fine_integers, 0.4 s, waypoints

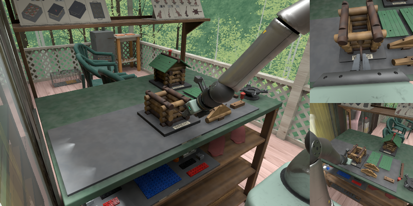R 476 132 96, 71 -1 -71, -1 -100 0, 6. Camera -55 643 504, 75 -50 -44, -55 -83 0
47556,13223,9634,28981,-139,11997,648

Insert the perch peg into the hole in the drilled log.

47809,13159,7708,29022,-188,11929,5
